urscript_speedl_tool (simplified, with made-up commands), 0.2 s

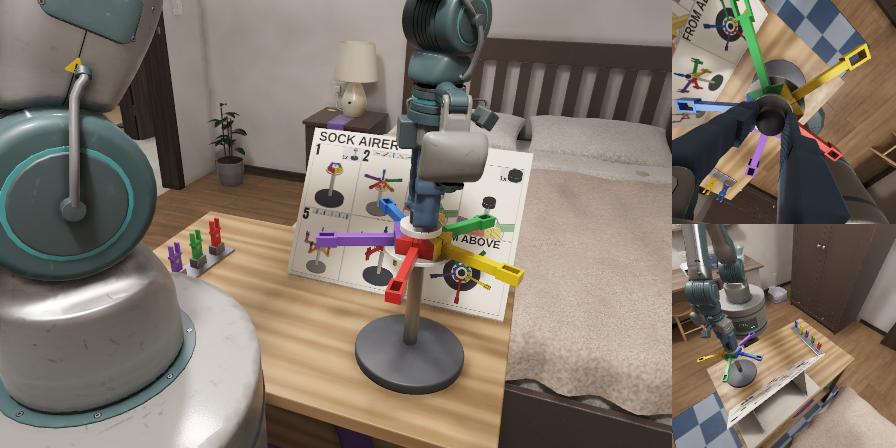R 124 289 610, -1 100 0, 2 0 -100, 33. Camera 543, 1 44 90, 100 -1 0

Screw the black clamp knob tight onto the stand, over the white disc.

speedl(in_tool([-0.033, -0.008, 0.001, -0.03, 0.03, 2.05]), a=5)
rq_move(179)
